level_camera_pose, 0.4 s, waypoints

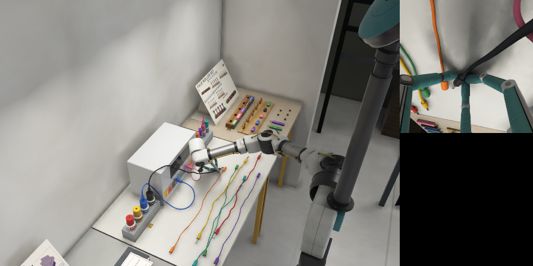R 89 1477 1552, 36 86 36, -60 -8 80, 10, tips 0 -25 200, 5 2 200, -5 2 200. Base. Camera 2341, 0 62 79, 100 0 0
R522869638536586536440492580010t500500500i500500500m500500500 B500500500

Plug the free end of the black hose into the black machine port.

R522869638536586536440492579028t500528490i465481479m536480478
